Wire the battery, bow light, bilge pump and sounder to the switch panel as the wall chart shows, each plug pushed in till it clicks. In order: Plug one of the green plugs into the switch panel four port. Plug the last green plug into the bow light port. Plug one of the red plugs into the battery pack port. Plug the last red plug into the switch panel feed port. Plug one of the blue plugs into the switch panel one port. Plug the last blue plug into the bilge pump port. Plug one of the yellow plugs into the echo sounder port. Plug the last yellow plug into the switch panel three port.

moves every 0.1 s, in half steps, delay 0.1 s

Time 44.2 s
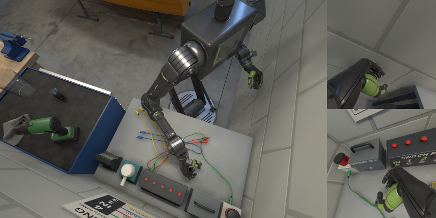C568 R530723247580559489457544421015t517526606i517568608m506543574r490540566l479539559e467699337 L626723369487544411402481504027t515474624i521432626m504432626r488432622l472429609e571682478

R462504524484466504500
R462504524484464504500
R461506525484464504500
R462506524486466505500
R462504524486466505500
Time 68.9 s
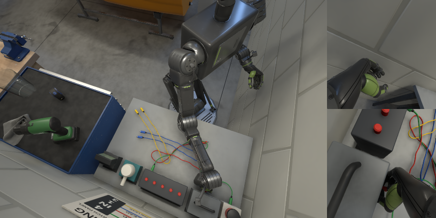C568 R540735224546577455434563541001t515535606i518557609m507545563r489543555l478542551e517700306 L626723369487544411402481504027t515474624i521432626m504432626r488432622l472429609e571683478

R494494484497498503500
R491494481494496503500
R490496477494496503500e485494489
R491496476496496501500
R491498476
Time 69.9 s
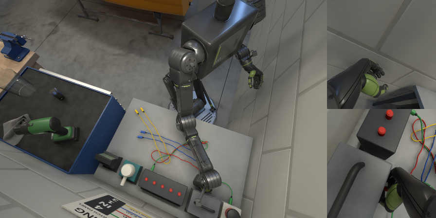C568 R540735223546576455431563536001t514535606i518558609m507545563r489543555l478542551e515699305 L626723369487544411402481504027t515474624i521432626m504432626r488432622l472429609e571683478

R501498501
R501498501
hold
hold
Rt504518490i504482487m500500501r500500501l500500501
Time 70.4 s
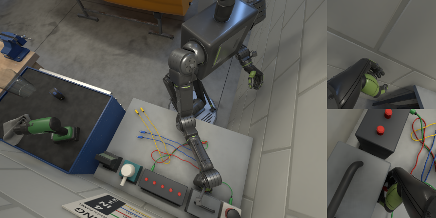C568 R540735223546576454431563536001t515535606i518557609m507545563r489543555l478542551e515700306 L626723369487544411402481504027t515474624i521432626m504432626r488432622l472429609e571683478

Rt503509495i502492493m500499505r500498504l500500503
Rt503497499i500504497m500499509r501497508l501499505
Rt502493502i499509499m500501507r500499505l501498504
Rt502491503i499509500m500500503r500500503l500499503
Rt500495501m500500502r500500502
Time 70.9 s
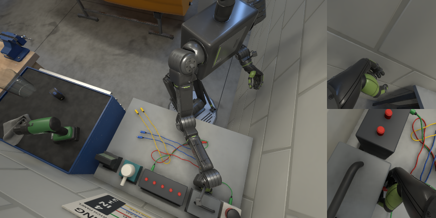C568 R540735223546576454431563536009t517530607i518564607m507544571r490541562l478540556e515700306 L626723369487545411402481504027t515474624i521432626m504432626r488432622l472429609e571683478

Ri500501500m500499503l500500502
Rt500501499r500500502
R501500504497500500500r500500502
R504500507491498502500l501500501
R505498509489496502500
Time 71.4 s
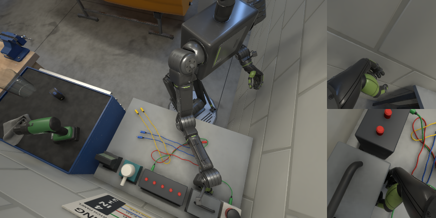C568 R540735223546575453431564535012t517528607i518566608m507543574r490541565l478540558e515700307 L626723369487545411402481504027t515474624i521432626m504432626r488432622l472429609e571683478

R505496509489494502500l500499501
R503498506491496502500l500499501
R503498503
hold
hold
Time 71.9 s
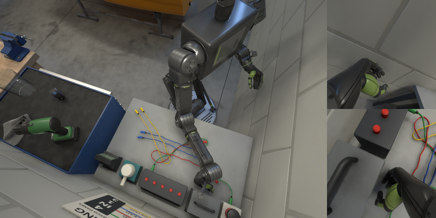C568 R541734225546573449429565528012t517528607i518566608m507543574r490541566l478539559e514703311 L626723369487545411402481504027t515474624i521432626m504432626r488432622l472429609e571683478

hold
Rt500505500i500495500
hold
Ri500495500
Ri501495500
Rt500501500i501495500
Rt500502500i501495500
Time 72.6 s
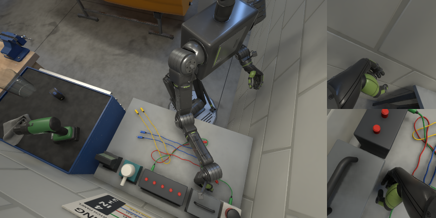C568 R541734225546573449429565528004t517533607i518560608m507543574r490541566l478539559e514703311 L626723369487545411402481504027t515474624i521432626m504432626r488432622l472429609e571683478

Rt500503500i500495500
Rt500503500i500495500
Rt500503500i500495500
Rt500503500
Rt500503500
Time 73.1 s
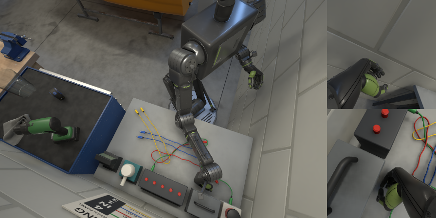C568 R541734225546573449429565528000t518537607i519552608m507543574r490541566l478539559e514703311 L626723369487545411402481504027t515474624i521432626m504432626r488432622l472429609e571683478

Rt500504499
Rt500505499
Rt501505497i501495497m500500499
Rt502511493i503489492m500500497r500500497l501500498
R501498504496498501500t501508494i502491493r500500498
R504496513488492505500t500500498i500502498m499500500r500500499l500500499
R506494521483488508500t500490499i499514500m499500502r500500502l500500502
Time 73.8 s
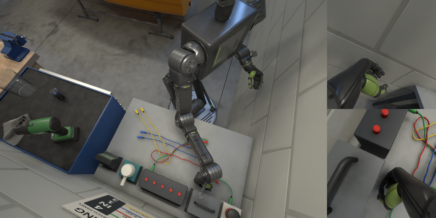C568 R541734225546572449429565527000t518541606i519550607m507544572r490540564l479539558e513703311 L626723369487545411402481504027t515474624i521432626m504432626r488432622l472429609e571683478

R510494529477484510500t500486502i498517501l500500502
R514494533475480515500t500488502m500500502
R511492533475480515500t500493501
R512492530477480516500i499502500
R512492527478478518500
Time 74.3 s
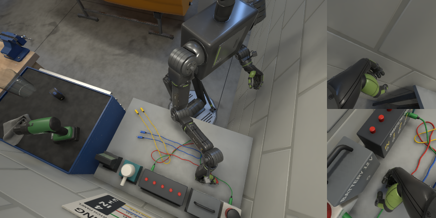C568 R544733232547566442419559502014t517527607i518567608m506543574r490540566l479539559e507709323 L626723369487544411402481504027t515474624i521432626m504432626r488432622l472429609e571683478

R510492526481476520500e462502521
R509494522484476523500e463500513
R509494519486478524500e470498509
R508494517489478524500
R506494516489478526500
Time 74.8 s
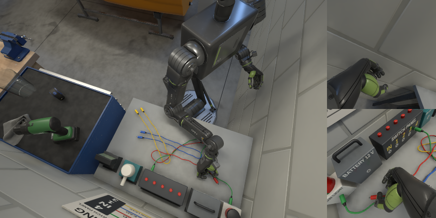C568 R546731239546566441412539475015t518525607i517568608m506543574r490540566l479539559e498709328 L626723369487544411402481504027t515474624i521432626m504432626r488432622l472429609e571683478

R508492514490478528500
R507494513493480528500
R507494510493480528500
R508494509495480527500
R505494506496482525500
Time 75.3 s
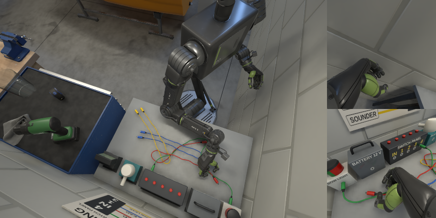C568 R548729243540572444412513454015t518525607i517568608m506543574r490540566l479539559e493708328 L626723369487544411402481504027t515474624i521432626m504432626r488432622l472429609e571682478

R504496504498488518500
hold
hold
R500500500500500500500
hold
R503502494503500503500t500505500i501495500e502496487
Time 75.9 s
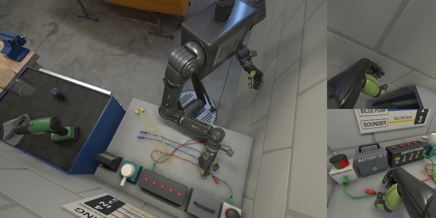C568 R548729244535576446416500446015t518525607i517568608m506543574r490540566l479539559e491707326 L626723369487544411402481504027t515474624i521432626m504432626r488432622l472429609e571682478

R509504486508498506500
R516508477514498509500i501495500
R521514470521498514500t500502500i500498500
R524518467525498515500t500498500
R524518467522498515500t500501498i500496498m500500499r500500499l500500499
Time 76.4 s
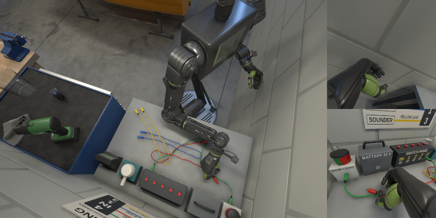C568 R551732240530584454417500445008t518531607i518563608m506543574r490540566l479539559e497706319 L626723369487544411402481504027t515474624i521432626m504432626r488432622l472429609e571682478

R517520474517498512500t500501500i500499500m500500499r500500501l501500500
R511524485511500506500t500503499i500497499r500500499
R505526493506500503500t500500501i500501501m500500501r500500501l500500501
R501524499
R500520500
